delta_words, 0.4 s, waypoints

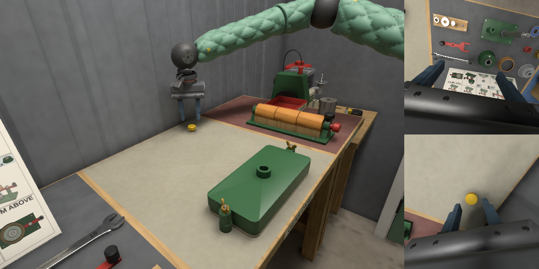R -62 307 761, 0 100 0, -100 0 5, 44. L -270 91 142, 0 100 0, -71 0 -70, 110. Camera 366, -3 45 89, 100 7 0

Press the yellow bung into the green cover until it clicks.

R right 1 down 18 near 1 L right 0
